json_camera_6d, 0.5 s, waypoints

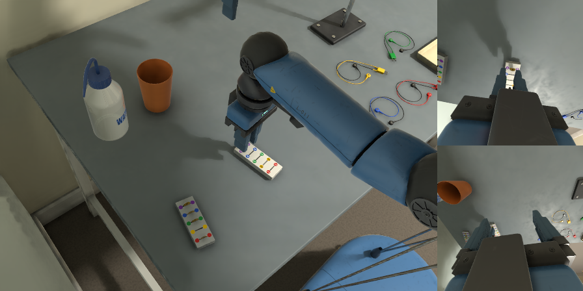R 58 -282 790, -7 57 82, 72 -54 43, 94. L 55 -11 816, -7 57 82, 67 -57 46, 20. Camera 707, 7 -57 -82
{"right": {"position": [0.058, -0.282, 0.790], "rotation": [-0.687, -0.624, 0.372, 0.723, -0.537, 0.434], "gripper": 0.094}, "left": {"position": [0.055, -0.011, 0.816], "rotation": [-0.734, -0.584, 0.345, 0.675, -0.575, 0.463], "gripper": 0.020}}

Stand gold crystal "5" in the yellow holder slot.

{"right": {"position": [0.058, -0.282, 0.789], "rotation": [-0.687, -0.625, 0.372, 0.723, -0.537, 0.434], "gripper": 0.094}, "left": {"position": [0.057, -0.011, 0.825], "rotation": [-0.749, -0.573, 0.334, 0.659, -0.589, 0.468], "gripper": 0.020}}
